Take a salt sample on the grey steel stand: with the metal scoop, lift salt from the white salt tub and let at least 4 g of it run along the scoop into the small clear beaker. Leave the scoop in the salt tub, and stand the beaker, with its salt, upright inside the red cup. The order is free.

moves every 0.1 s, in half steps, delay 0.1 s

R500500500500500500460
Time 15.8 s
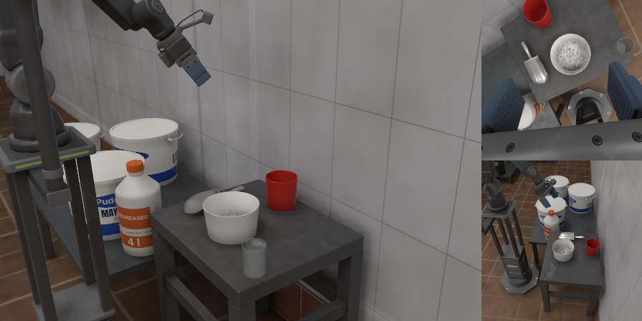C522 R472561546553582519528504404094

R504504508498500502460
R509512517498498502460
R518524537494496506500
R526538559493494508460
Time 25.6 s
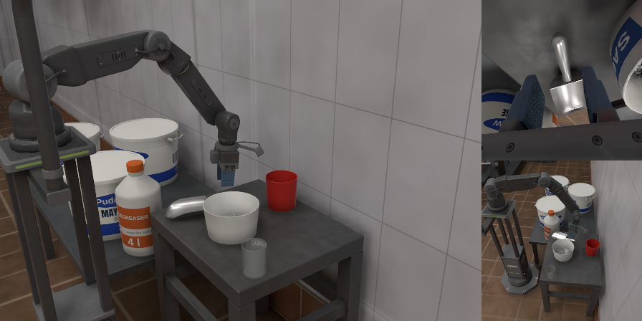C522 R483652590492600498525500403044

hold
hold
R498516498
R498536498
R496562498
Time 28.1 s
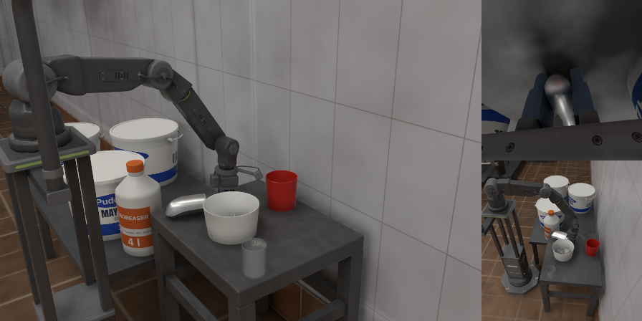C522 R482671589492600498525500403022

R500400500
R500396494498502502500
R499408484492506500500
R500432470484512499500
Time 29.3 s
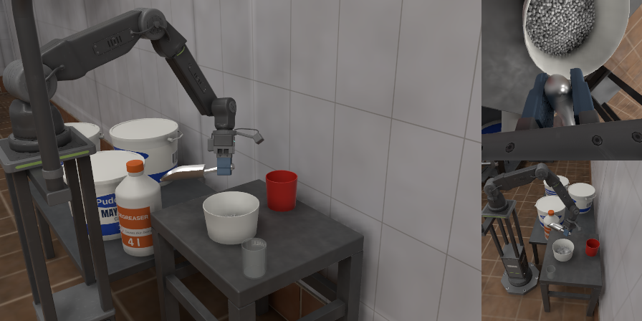C522 R483637567497592461492461408022

R511470453473520480500
R513468455474518476500
R513466455476518473500
R514464459476516473500
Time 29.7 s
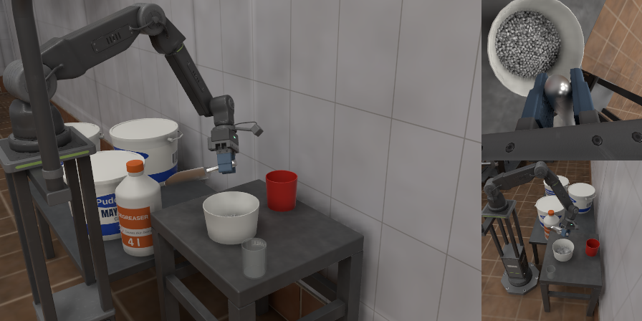C522 R487629556507582443470447421022

R516462461478514471500
R516456465480514469500
R516452467480512467500
R516450471482510467500
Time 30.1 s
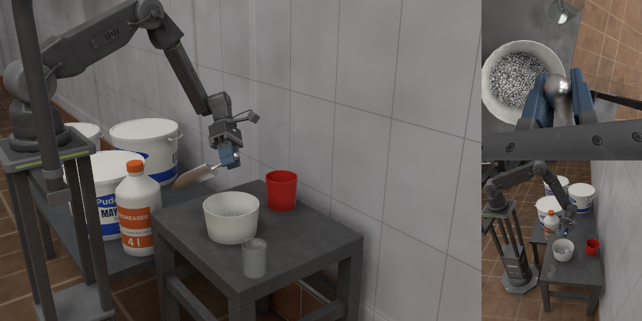C522 R489622550516571431452445432022

R518450473484508465500
R519452477486506463500
R517456479488504463500
R515458483492504462500
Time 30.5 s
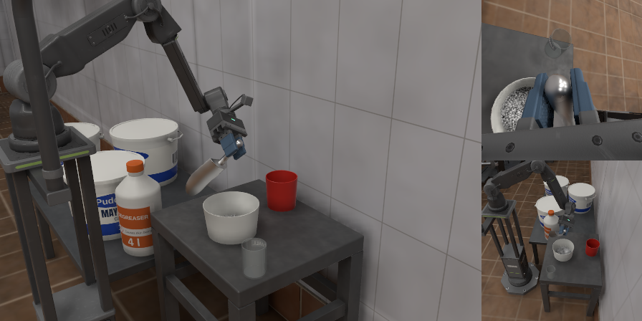C522 R493611544529557423435452441022

R517460485494502462500
R517466487494500462500
R515470491496498462500
R516474493498498460500
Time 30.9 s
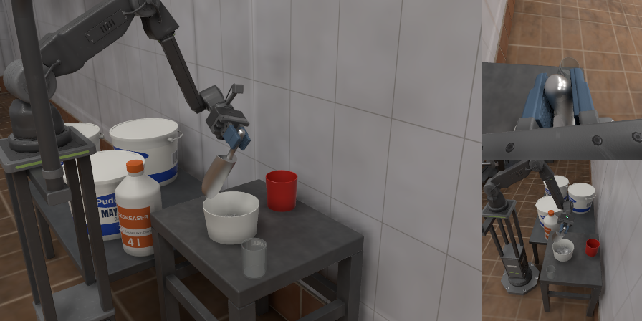C522 R497604541542543420424470443022

R514478495500496462500
R512480497500494464500
R510482501500494470500
R508486502501496478500
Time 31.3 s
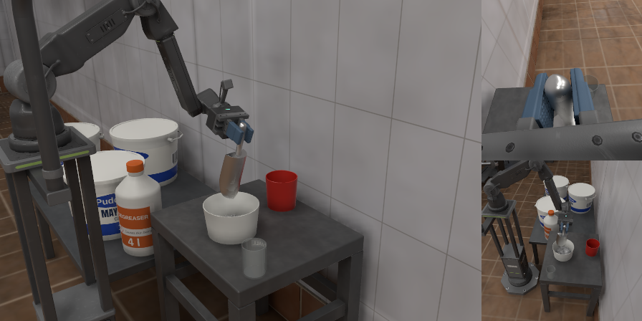C522 R500598540556528422420493440022

R504492502501496488500
hold
R500498500
hold
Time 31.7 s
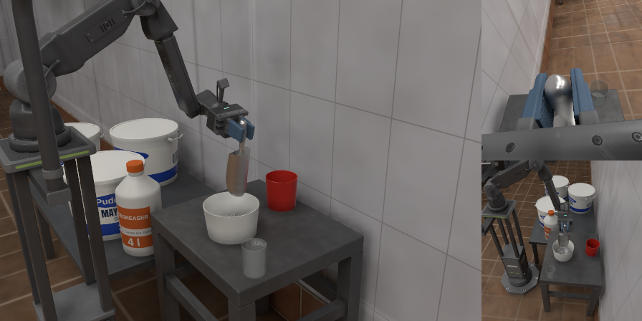C522 R500597540559526423421498439022

hold
R496510502498500496500
R492524506493500490500
R485550513487500485500
R479570519483500481500
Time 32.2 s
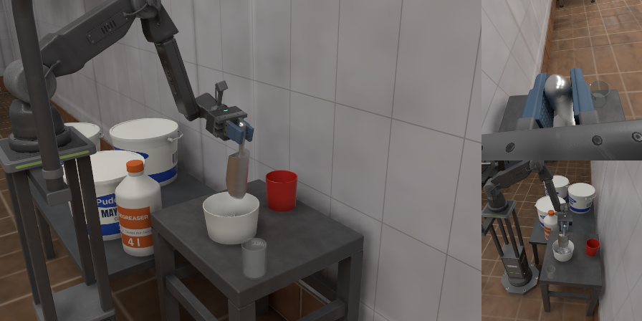C522 R499601541560520423421499439022

R475580522483500479500
R477578521485500481500
R477566517489500487500
R477550517494500492500
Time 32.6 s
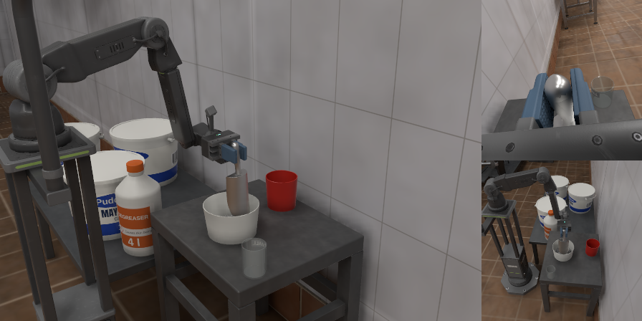C522 R495615545561504421421503439022

R477534519
R477522521
R481512519502500504500
R485506513504500506500
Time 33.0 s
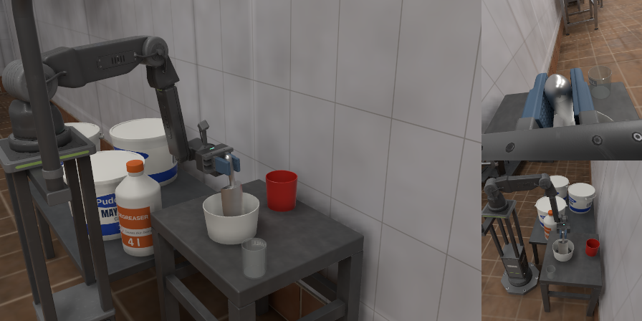C522 R490623549561500421421504439022

R494504504511500511500
R504504496515500517500
R519504485519500523500
R528506474524500527500
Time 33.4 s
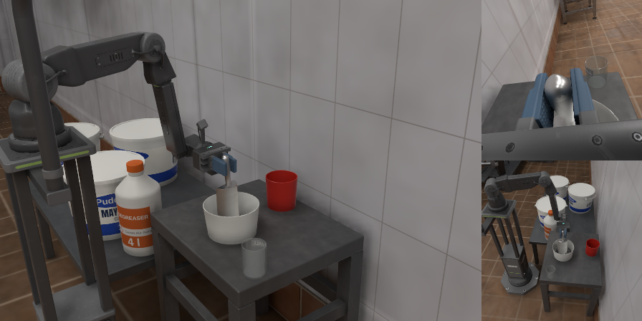C522 R489624551561510421421502439022

R534506468526500528500
R536508468526500528500
R538506468526500528500
R538504468526500530500
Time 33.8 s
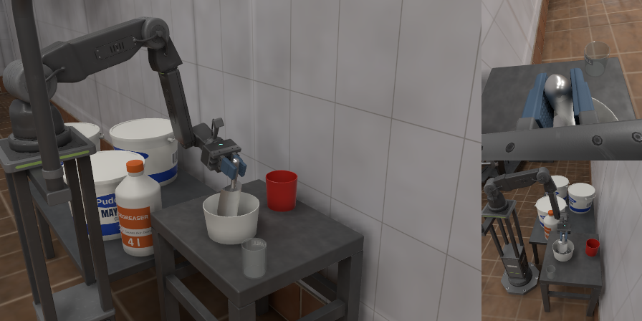C522 R495626545557535425421497439022

R536504470526500530500
R534506470526500528500
R534508472526500528500
R532510474526500528500
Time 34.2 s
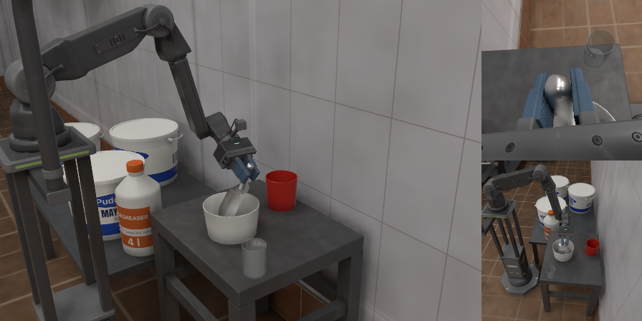C522 R503627538546560434422491438022

R529506476524500529500
R523500479524500527500
R519488483524500527500
R517476485522500525500
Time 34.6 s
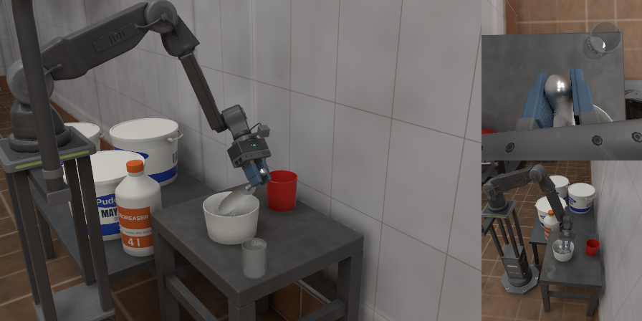C522 R509629533532578447425487436022

R513470489519500523500
R511474487517500521500
R516478471513502515500
R525484450509504509500
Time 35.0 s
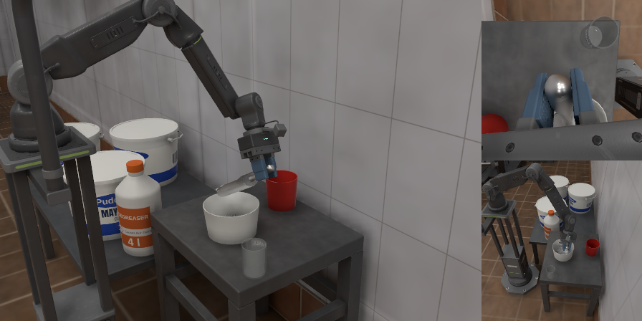C522 R512623530518590459427484434022

R532490426502508504500
R536496408498512498500
R536498396496512494500
R533496392494512492500
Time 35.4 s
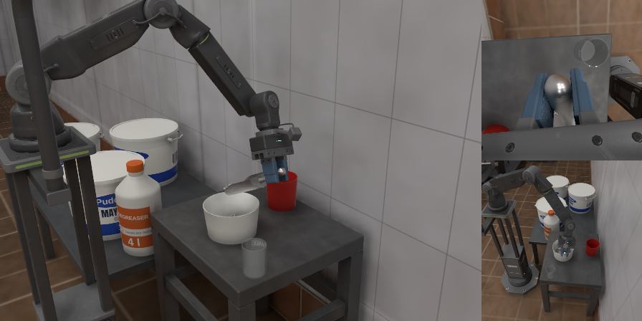C522 R519621516512591461424484437022

R528496392494512492500
R521498391494512494500
R517498389492512494500
R513496389492512494500
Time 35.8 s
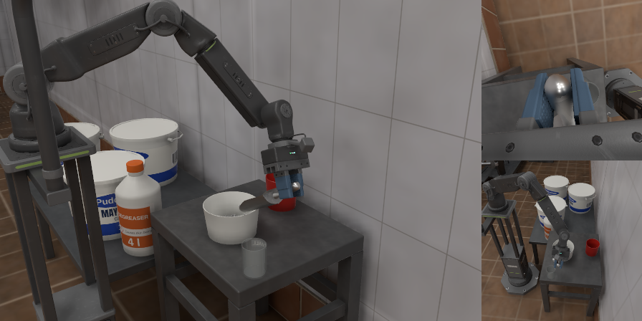C522 R525621493513589456418485445022

R508496393494512494500
R504496400494512496500
R501496424494508496500
R501496450496506498500
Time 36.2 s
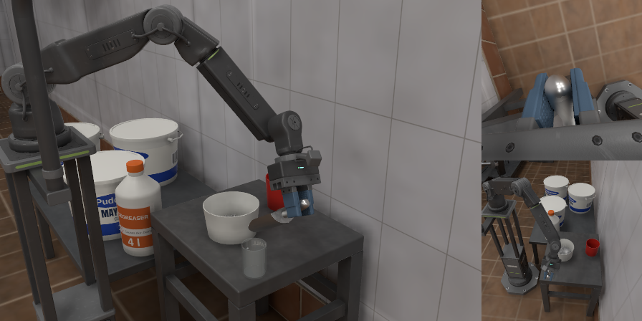C522 R527620470512586450413485453022

R499498478
R500500494
hold
hold
